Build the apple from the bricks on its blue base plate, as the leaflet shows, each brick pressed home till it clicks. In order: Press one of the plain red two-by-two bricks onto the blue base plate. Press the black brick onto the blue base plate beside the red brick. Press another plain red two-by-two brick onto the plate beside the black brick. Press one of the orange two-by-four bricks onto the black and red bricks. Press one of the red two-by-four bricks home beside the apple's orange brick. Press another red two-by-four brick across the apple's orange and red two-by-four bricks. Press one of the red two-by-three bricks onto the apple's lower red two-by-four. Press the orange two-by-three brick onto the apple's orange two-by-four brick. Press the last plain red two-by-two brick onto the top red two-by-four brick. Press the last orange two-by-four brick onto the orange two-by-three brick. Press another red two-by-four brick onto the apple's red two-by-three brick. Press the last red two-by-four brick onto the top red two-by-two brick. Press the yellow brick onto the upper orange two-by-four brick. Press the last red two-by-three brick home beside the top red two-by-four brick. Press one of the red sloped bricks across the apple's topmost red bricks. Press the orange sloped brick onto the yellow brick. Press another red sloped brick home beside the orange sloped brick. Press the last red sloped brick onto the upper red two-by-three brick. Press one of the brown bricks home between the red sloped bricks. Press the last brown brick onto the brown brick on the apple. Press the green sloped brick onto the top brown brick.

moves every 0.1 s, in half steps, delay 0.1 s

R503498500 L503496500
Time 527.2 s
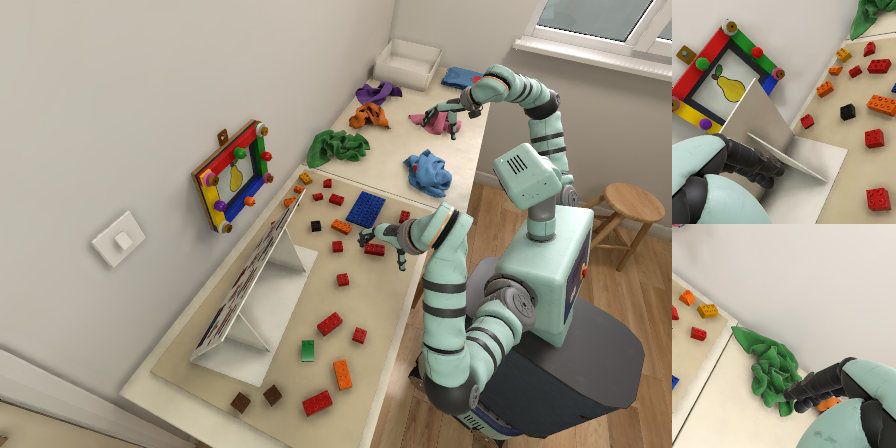C549 R588637466500600500424500565081t513490603i518589604m503590605e669620484 L536643354500600500576500435081t513510603i518411604m503410605e564653290

R506492499 L506490499
R507480497e505482493 L507480497e500486500
R507466497500500503500e510464490 L507468497502500501500e506470495
R509454494e512452486 L511454495e512452489
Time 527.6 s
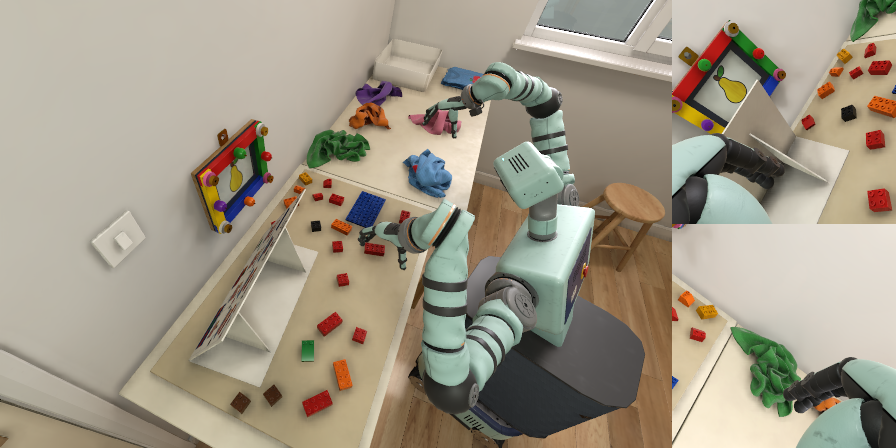C549 R589634466500600500424500565081t513490603i518589604m503590605e669619483 L536640354500600500576500435081t513510603i518411604m503410605e564652290

R510450497502500501500e510448485 L510448497500500503500e513446492
R506444499e508446481 L506444499e510442497
R502450501e505448482 L502446501e510442497
R500456503e505452486 L502454501e512444494
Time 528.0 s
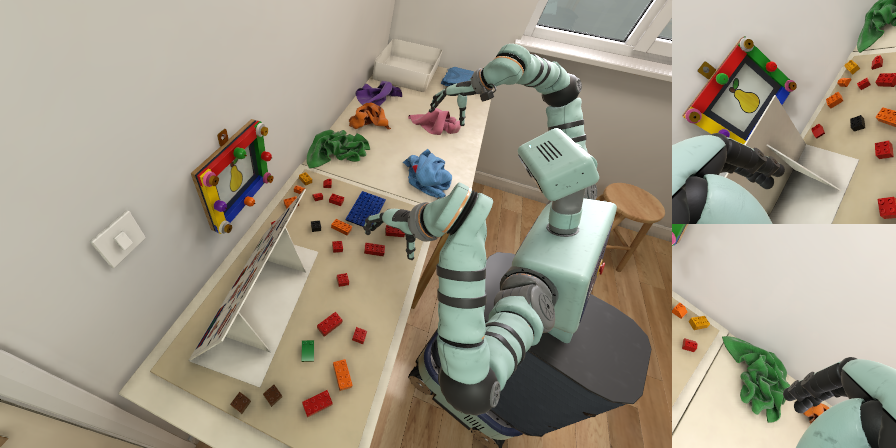C549 R590622465499600501424499565081t513490603i518589604m503590605e673606478 L538629353499600501576501435081t513510603i518411604m503410605e566641288

R502458501e505454489 L503458502e515446489
R503458500e505454489 L504456501e515444489
R504458501e505454489 L504456501e515444489
R503458502e504454488 L503456500e516442492
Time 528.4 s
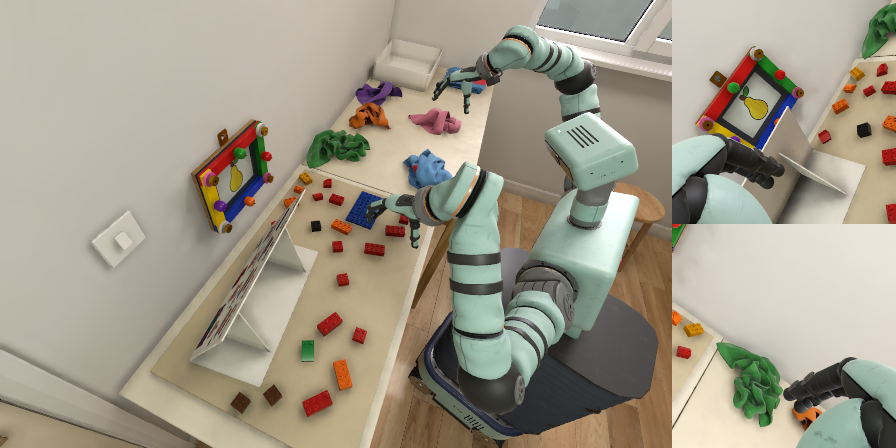C549 R590613465499600501424499565081t513490603i518589604m503590605e675595475 L537620353499600501576501435081t513510603i518411604m503410605e570628286

R502458501e504456488 L502456501e515444493
R502462501e504458488 L502460501e513446492
R500464503e502458490 L502462501e513446492
R502458501e502456487 L503458502e513444495
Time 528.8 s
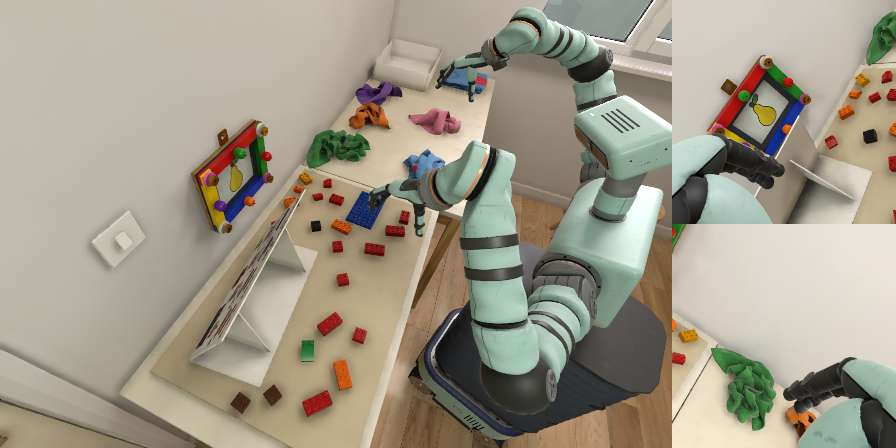C549 R590605465499600501424499565081t513490603i518589604m503590605e676584472 L537611353499600501576501435081t513510603i518411604m503410605e573616284

R503460502e501458488 L503458502500500500500e513444495
R503464502e500460490 L502460501e513446495
R500462503e499460487 L502460501e513444495
R500462503e499460487 L500460503500500500500e513442495
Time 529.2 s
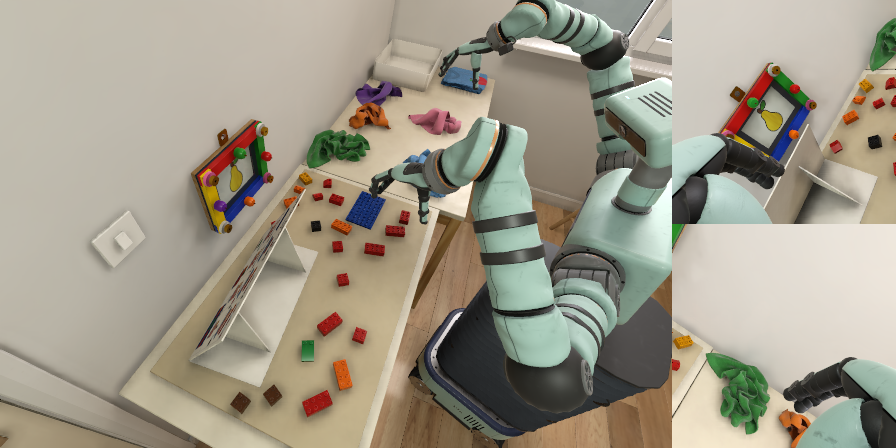C549 R589597466499600501424499565081t513490603i518589604m503590605e677575469 L537603353500600501576501435081t513510603i518411604m503410605e576604283

R500466503498500499500e500460490 L500464503e513442495
R500474503e499464492 L502472501500500500500e515446493
R500486503e498478496 L502484501e511464495
R500496503 L502494504500500500500
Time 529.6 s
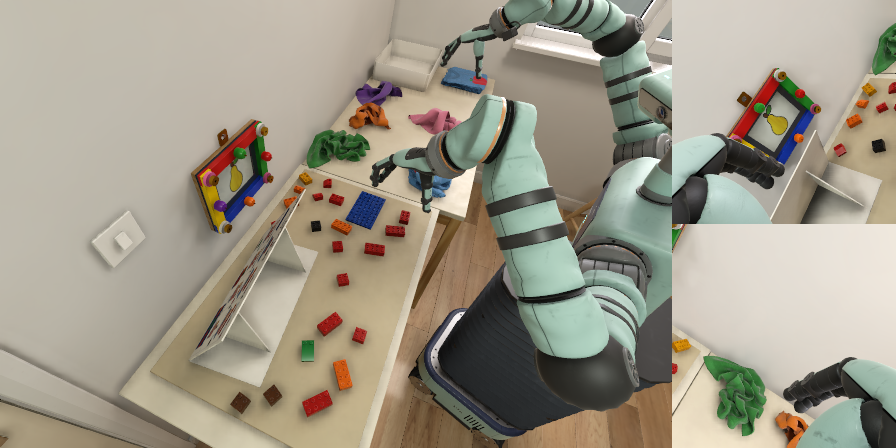C549 R589590466500600500424500565081t513490603i518589604m503590605e678565467 L537596354500600500576500435081t513510603i518411604m503410605e579591281

hold
hold
hold
hold
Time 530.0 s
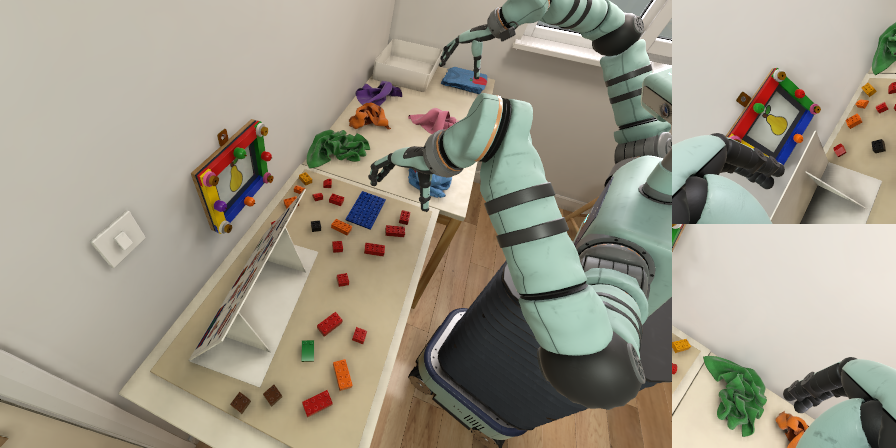C549 R588591467500600500424500565081t513490603i518589604m503590605e677565467 L536597355500600500576500435081t513510603i518411604m503410605e580590281

B500500502
B503501509
B507503522
B512504535
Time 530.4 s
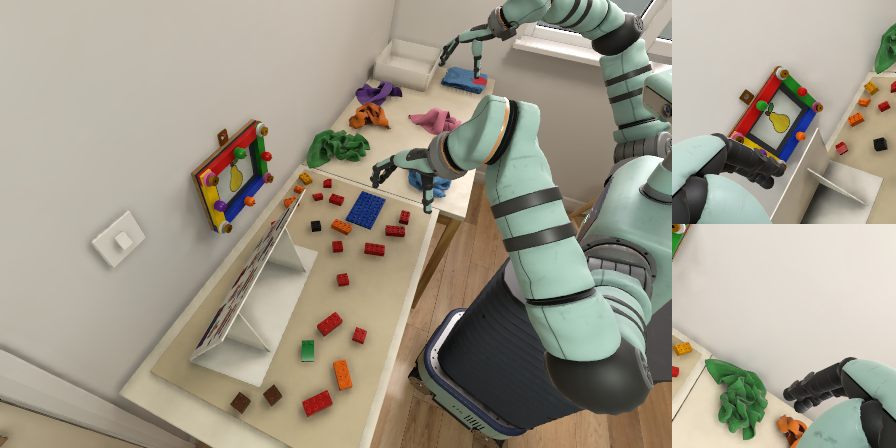C549 R586590465500600500422500563081t513490603i518589604m503590605e676565467 L536596352500600500577500436081t513510603i518411604m503410605e580590280

B516506547
B519508557
B521509565
B522509570
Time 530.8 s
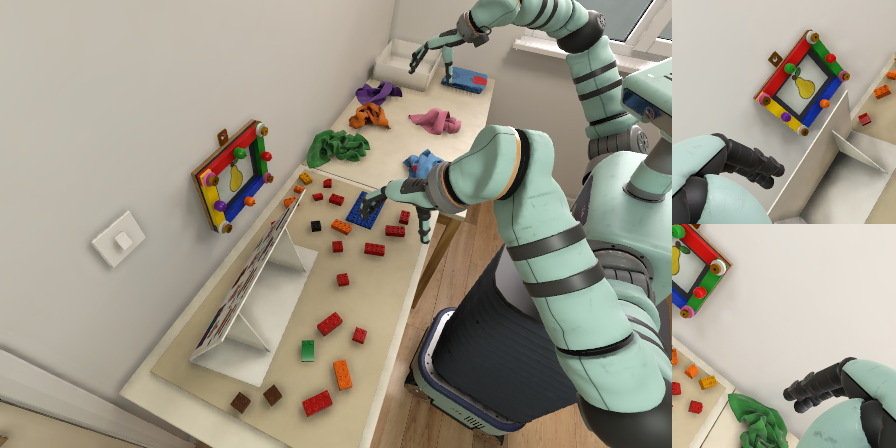C549 R563591452500600500414500550081t513490603i518589604m503590605e654565467 L531596332500600500586500449081t513510603i518411604m503410605e586590269

R507494497 B523510573
B523510572
B521509568
B520508562
